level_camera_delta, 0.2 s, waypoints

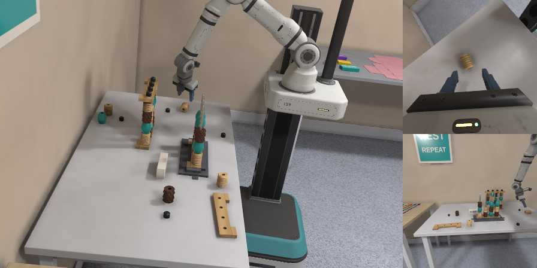R 25 813 1958, 11 88 46, 87 15 -48, 57. Base. Camera 916, 6 46 89, 99 -12 0

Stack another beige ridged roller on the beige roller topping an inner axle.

R500507508512488490500
